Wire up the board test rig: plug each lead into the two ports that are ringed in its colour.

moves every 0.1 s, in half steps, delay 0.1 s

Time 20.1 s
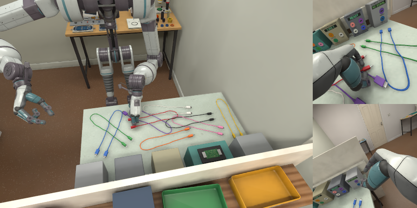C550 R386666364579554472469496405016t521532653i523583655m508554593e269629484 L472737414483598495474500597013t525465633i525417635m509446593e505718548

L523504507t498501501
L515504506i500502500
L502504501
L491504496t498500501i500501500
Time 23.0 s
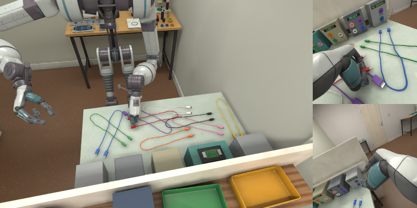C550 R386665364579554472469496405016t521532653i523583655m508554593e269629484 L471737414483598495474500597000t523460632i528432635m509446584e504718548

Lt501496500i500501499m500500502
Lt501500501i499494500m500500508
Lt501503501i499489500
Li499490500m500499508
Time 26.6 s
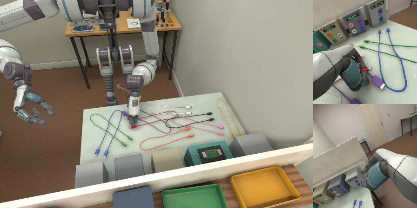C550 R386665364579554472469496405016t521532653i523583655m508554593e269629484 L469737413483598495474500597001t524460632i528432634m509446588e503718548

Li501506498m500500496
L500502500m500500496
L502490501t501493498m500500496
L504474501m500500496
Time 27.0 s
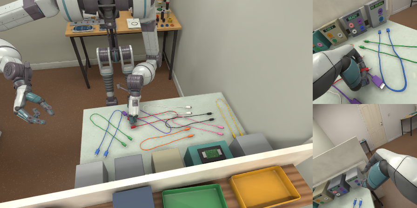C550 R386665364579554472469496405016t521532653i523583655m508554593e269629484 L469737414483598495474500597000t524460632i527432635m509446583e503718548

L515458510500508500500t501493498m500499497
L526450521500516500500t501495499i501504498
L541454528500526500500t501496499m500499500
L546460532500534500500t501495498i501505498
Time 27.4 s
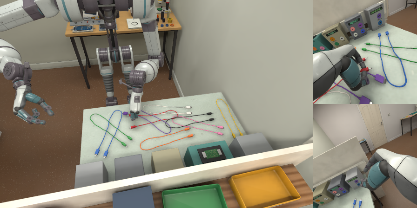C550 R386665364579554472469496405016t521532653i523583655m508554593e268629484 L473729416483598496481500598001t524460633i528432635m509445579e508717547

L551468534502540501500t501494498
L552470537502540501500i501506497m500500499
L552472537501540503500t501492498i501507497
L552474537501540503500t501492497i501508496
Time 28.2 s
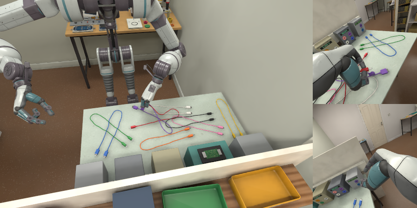C550 R386665364579554472469496405016t521532653i523583655m508554593e269629484 L493717431484599505534500594000t523459633i527432636m509445579e548700553

L559482531501540503500
L562486529501540503500
L562488528501540503500
L564492524502540501500
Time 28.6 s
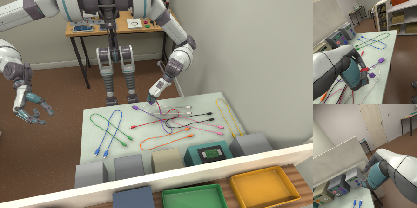C550 R386665364579554472469496405016t521532653i523583655m508554593e269629484 L505714437486599510559500580000t523459634i527432636m509445579e565687555

L565496520502540501500
L568498519502540501500
L568502519502540501500e531464490
L566502518502540501500
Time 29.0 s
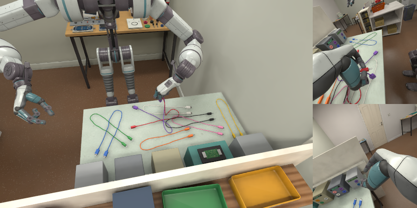C550 R386666364579554472469496405016t521532653i523583655m508554593e269629484 L518713442489599513579500561000t523459634i527432636m509445579e575676555

L566504516502540501500
L567502514500540500500
L567504514500540500500
L566504516502540501500
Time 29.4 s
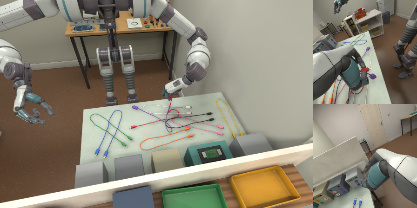C550 R386666364579554472469496405016t521532653i523583655m508554593e269629484 L531713445493599515593501537000t523459634i527432636m509445579e580670552

L566506516503540499500
L566506516503540499500
L566508516501540498500
L566510516501540498500
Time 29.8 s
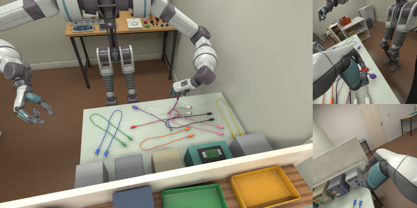C550 R386666364579554472469496405016t521532653i523583655m508554593e269629484 L545714449498599517600501510000t523459634i527432636m509445579e584665548

L565512514501540498500
L565516514503540499500e519474473
L563518513503540499500e529454473
L563520513501538498500e531444473
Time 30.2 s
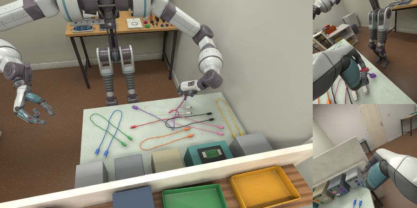C550 R386666364579554472469496405016t521532653i523583655m508554593e269629484 L558717452502599517598501482000t523459634i527432636m509445579e587661544

L563522513501538498500e524452475
L563526513500540500500e518462475
L559530514500540500500e514472473
L560530512501540498500e514472475
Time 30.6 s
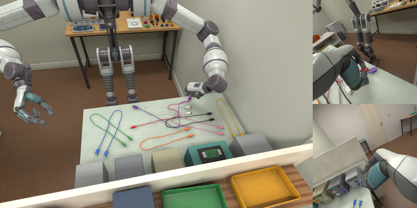C550 R386666364579554472469496405016t521532653i523583655m508554593e269629484 L571722454507599515590501456000t523459634i527432636m509445579e592652539

L558534511501538498500e509476476
L556538510501538498500e509478476
L548542509501530498500e503490482
L538548508500520500500
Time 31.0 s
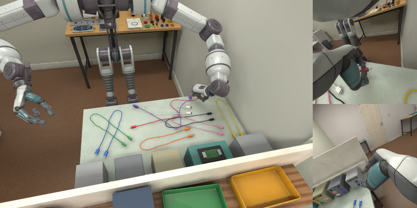C550 R386665364579554472469496405016t521532653i523583655m508554593e269629484 L582729456511599513575500434000t523459634i527432636m509445579e594647534

L520542503
L508534501t501494498i501506497
L500520500499500497500t500498499i500502499
Lt500501500i500499500
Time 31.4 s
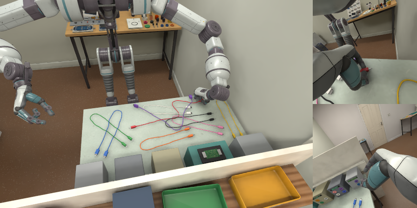C550 R386666364579554472469496405016t521532653i523583655m508554593e269629484 L586737457511599513571501430000t523458633i527432636m509445579e594649532

hold
Lt500501500
Lt500502500i500499499
Lt500504500i499497499
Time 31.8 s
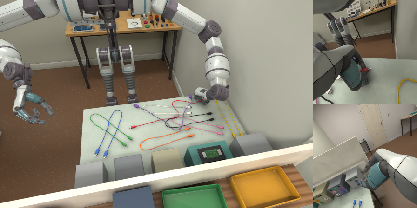C550 R386666364579554472469496405016t521532653i523583655m508554593e269629484 L586737457512599512571500429002t523460633i527430636m509445579e593649532

Lt501508500i499491499m500501504
Lt501511501i498487499m500502508
Lt502512502i499490500m500502509
Lt501509500m500500508
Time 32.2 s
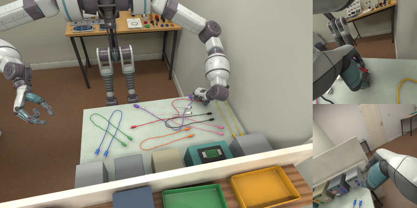C550 R386666364579554472469496405016t521532653i523583655m508554593e269629484 L586737457512599512571500429014t524468633i526420635m509446584e593649532

Lt501506500i500499500m500499506
L500502500t500503500m499499505
Lt500499500
Lt500497500
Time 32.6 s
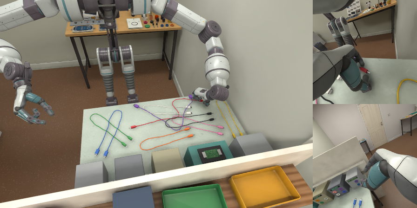C550 R386666364579554472469496405016t521532653i523583655m508554593e269629484 L586737457512599512571500429022t525475633i526417635m509446592e593649532

Lt500496500
Lt500496499
hold
Lt499498500
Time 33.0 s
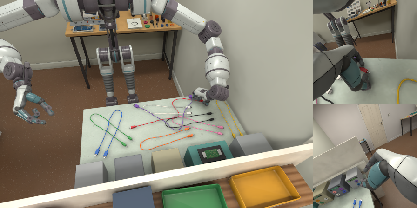C550 R386666364579554472469496405016t521532653i523583655m508554593e269629484 L586737457512599512571500429018t525470632i526417635m508446593e593649532

hold
Lt500498501
Lt500498500
Lt500498500
Lt500498500
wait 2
R502500501501500498500
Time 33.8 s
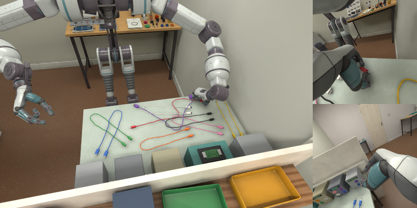C550 R386666364579554472469496405016t521532653i523583655m508554593e269629484 L586737457512599512571500429014t524466633i526417635m508446593e593649532

R504500501501500496500
R507500505505500493500
R512500507507500488500
R519500511511500481500e499506502
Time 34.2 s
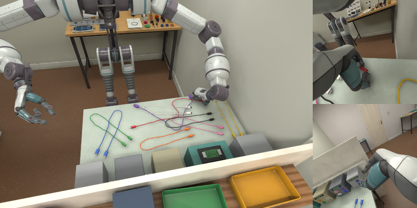C550 R387665365581552473469499405016t521532653i523583655m508554593e269629484 L586737457512599512571500429014t524466633i526417635m508446593e593649532

R524500515514500475500e502508501
R528496517516500470500e502508501
R532494518520500465500e504516501
R535494522524502458500e504518501
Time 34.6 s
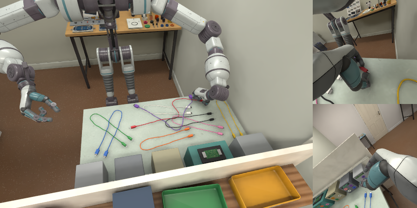C550 R392664368589539477470514406016t521532653i523583655m508554593e269631484 L586737457512599512571500430014t524466633i526417635m508446593e593649532

R538490525528502453500e506520502
R539488527530502449500e507522503
R539484527534500444500e507524505
R539484527540500440500e507526503
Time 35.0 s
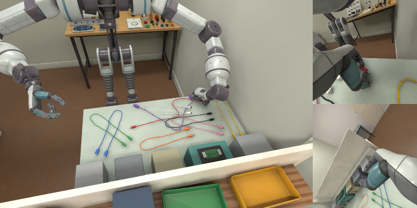C550 R400661373597512481477541411016t521532653i523583655m508554593e270635485 L586737457512599512571500430014t524466633i526417635m508446593e593649532

R537480527543502435500e507526503
R533476525547502432500
R531476525550500429500
R526474521553500426500
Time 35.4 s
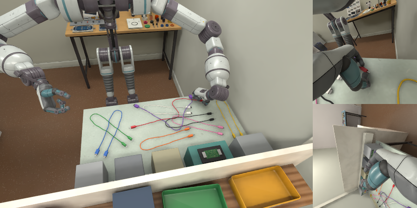C550 R408655378593473477503571429016t521532653i523583655m508554593e272641486 L586737457512599512571500429014t524466633i526417635m508446593e594649532

R521474518557500423500
R516476515560498420500
R513478511562496419500e511520500
R508482507565496418500e514528503
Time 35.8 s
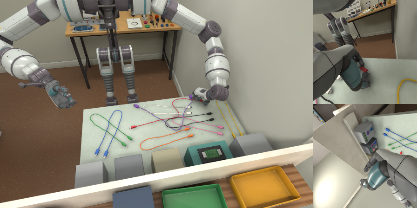C550 R410648381569440459546580461016t521532653i523583655m508554593e275649487 L586737457512599512571500430014t524466633i526417635m508446593e594649532

R505488508566494414500e517536506
R499494504570494411500e515534506
R497496503568492410500
R496504500569490408500 L500500500
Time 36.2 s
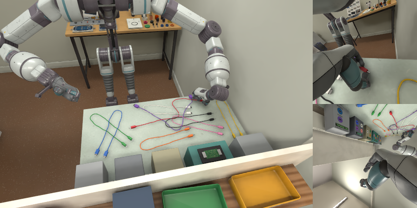C550 R409646380531436430588548496016t521532653i523583655m508554593e278656489 L586737457512599512571500429014t524466633i526417635m508446593e593649532

R494512498567490407500
R494518498567490406500e522540510
R494522500565490405500e522536508
R496526500564490404500e521534508
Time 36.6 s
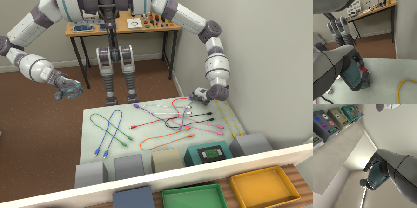C550 R407650379503466406598482510016t521532653i523583655m508554593e282664491 L586737457512599512571500429014t524466633i526417635m508446593e593649532

R495536502561490405500e524540511
R497538503559492405500e526540512
R496540505557496406500e527540512
R498540506552498406500e528538511
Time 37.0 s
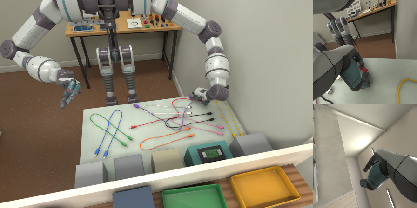C550 R406659379501509400564424494016t521532653i523583655m508554593e287671492 L586737457512599512571500429014t524466633i526417635m508446593e594649532

R499548508550500407500e528538511
R500548511547504409500e528536511
R501550513545506414500e528534511
R503552516543508418500e528534511
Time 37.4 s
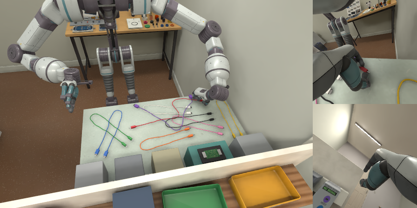C550 R406669381516538409507407463016t521532653i523583655m508554593e292678494 L586737457512599512571500429014t524466633i526417635m508446593e593649532

R502554518542510422500e528532511
R504550518539514425500e528530511
R503550520535516430500e527528508
R504552523533518435500e527528508
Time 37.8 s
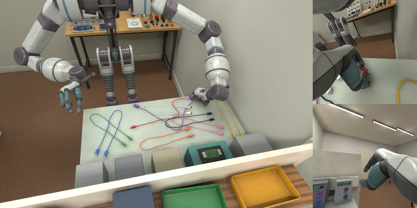C550 R407680385534548419458431441016t521532653i523583655m508554593e297684497 L586737457512599512571500429014t524466633i526417635m508446593e593649532

R504552525532518442500e524526509
R504544523529520445500e523522507
R504546525527520450500e521520506
R505544526525518456500e521520506
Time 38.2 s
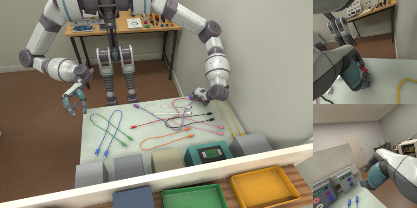C550 R408690391545548425428469438016t521532653i523583655m508554593e302689499 L586737457512599512571500430014t524466633i526417635m508446593e593649532

R505540526525518462500e519518507
R504534525522518465500e518514504
R504530523519516471500e514512503
R504530523517514477500e512512502
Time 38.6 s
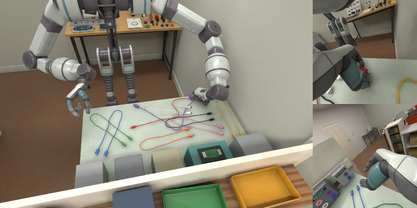C550 R410698396548547426417499445016t521532653i523583655m508554593e305692500 L586737457512599512571500430014t524466633i526417635m508446593e593649532

R504522518514512480500e512510502
R503518514510510485500e510508502
R502514511509508488500e506506500
R501510509507506492500e504504500
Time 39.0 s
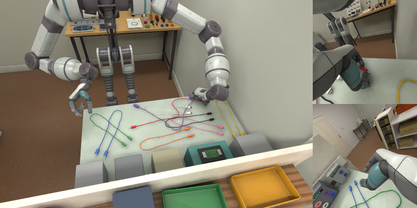C550 R410703400549547426413515452016t521532653i523583655m508554593e307694501 L586737457512599512571500429014t524466633i526417635m508446593e593649532

R500504504
hold
hold
hold
L498478499
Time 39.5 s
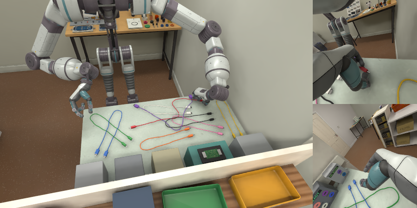C550 R410703401549548427413519454016t521532653i523583655m508554593e308694501 L586737457512599512571500429014t524466633i526417635m508446593e593649532

L493456495
L475444482
L450452468500498500500e502490477
R500502500 L426466451499494502500e498500461
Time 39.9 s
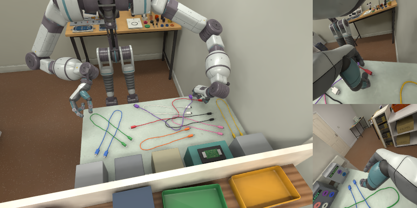C550 R410703401548548427413518454016t521532653i523583655m508554593e308694501 L583729455512599512571499430014t524466633i526417635m508446593e594647532

L415480441499490502500e490516453
L406494437499490504500e478536449
L406494437499490504500e480528445
L405494439499488504500e481518442
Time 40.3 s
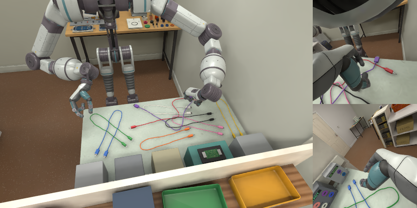C550 R410703400548548427413518455016t521532653i523583655m508554593e308695501 L566725443511599511575500434014t524466633i526417635m508446593e592649524

L405498439499488502500e477522442
L406496437497490503500e472532445
L404496436497490503500e467536445
L405498439497488503500
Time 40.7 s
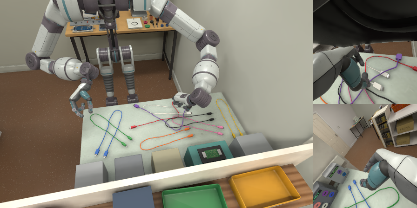C550 R410704400548548427413518455016t521532653i523583655m508554593e308694501 L546724431508599511580500440014t524466633i526417635m508446593e588654512

L406494437497488501500
L406496437497490501500
L406496437497490503500
L406496437495490502500
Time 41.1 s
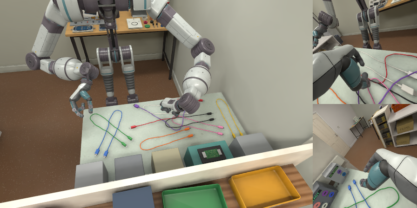C550 R410703401548548427413518455016t521532653i523583655m508554593e308695501 L527723418507599511584500446014t524466633i526417635m508446593e579662500

L406496437495490502500
L404498438496490500500
L406496437497488501500e450516441
L405496439497488503500
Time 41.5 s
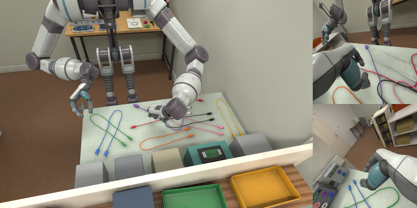C550 R410703401548548427413518455016t521532653i523583655m508554593e308695501 L508722405505599509588500452014t524466633i526417635m508446593e569668487

L406496437495490502500
L405496439495490502500
L406496437496490500500
L406496437496490500500
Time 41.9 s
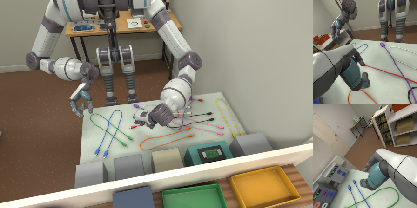C550 R410704400548548427413518455016t521532653i523583655m508554593e308695501 L489722393503600508591500459014t524466633i526417635m508446593e558671475

L404496436496490500500
L405496439496488500500
L406496437495488502500e435498446
L405496439495490502500
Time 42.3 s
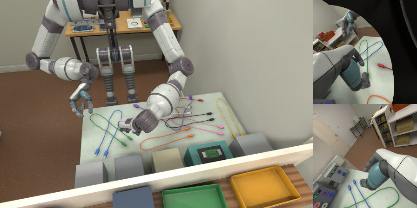C550 R410703400548548427413518455016t521532653i523583655m508554593e308695501 L469720380503600506594500466014t524466633i526417635m508446593e544672463

L405496439495490502500
L404496436496490500500
L406500437496488500500
L408506438496488500500
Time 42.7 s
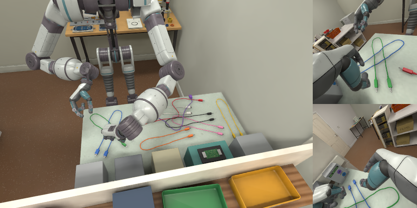C550 R410703401548548427413518455016t521532653i523583655m508554593e308695501 L450720367501600505596500473014t524466633i526417635m508446593e529671452

L413516442496490500500
L423528450496492500500
L439536458496494500500
L457540471
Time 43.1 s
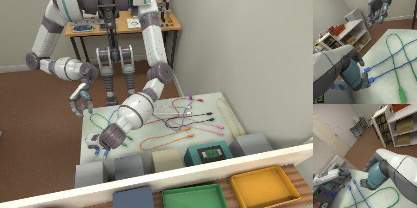C550 R410703400548548427413518455016t521532653i523583655m508554593e308695501 L433723356501600503598500479014t524466633i526417635m508446593e511668443

L472536479
L485524488
L495512496
hold
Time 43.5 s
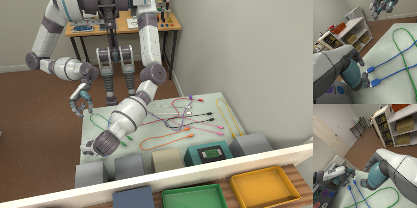C550 R410704400548548427413518454016t521532653i523583655m508554593e308695501 L427729352500600502598500480014t524466633i526417635m508446593e502667441

hold
hold
hold
L496508488
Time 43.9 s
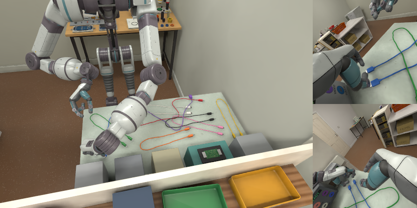C550 R410703401549548427413518454016t521532653i523583655m508554593e308695501 L428729353500600502598500480014t524466633i526417635m508446593e502668441

L491516479
L486524475500502500500
L491526479
L494526487e481484489
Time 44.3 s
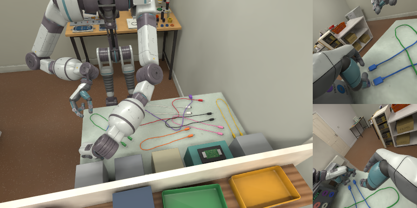C550 R410704400548548427413518454016t521532653i523583655m508554593e308695501 L426733349500600502598500479014t524466633i526417635m508446593e497666439

L499522497e498490493
L502514505e513498500
L506506513e523506507
L506504519e532512512
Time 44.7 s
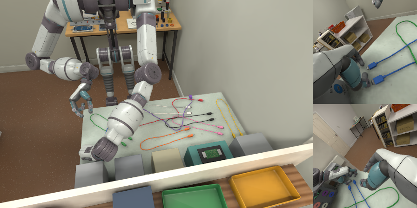C550 R410703401549548427413518454016t521532653i523583655m508554593e308695501 L425736348500600502598500479014t524466633i526417635m508446593e495663437

L506504524i500500501e532516516
L507504526
L506504524
L505506515
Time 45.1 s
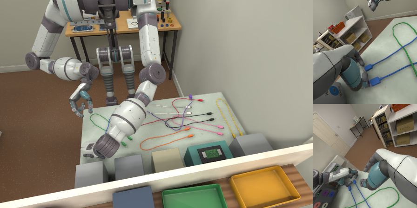C550 R410703400549548427413519454016t521532653i523583655m508554593e308694501 L426736353500600502598500479013t524466633i526418635m508446593e501666439

L502508507
hold
Lt500497500i500503501
Lt500496500i500504501
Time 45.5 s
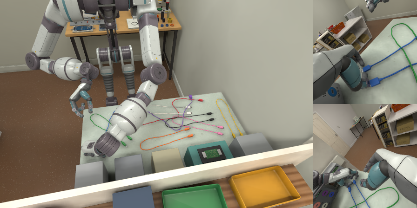C550 R410704401549548427413518454016t521532653i523583655m508554593e308694501 L427737354500600502598500479013t524466633i526418634m508446593e502667441

hold
Lt500497500i500504501
Li500504501
Lt500498500i500504501
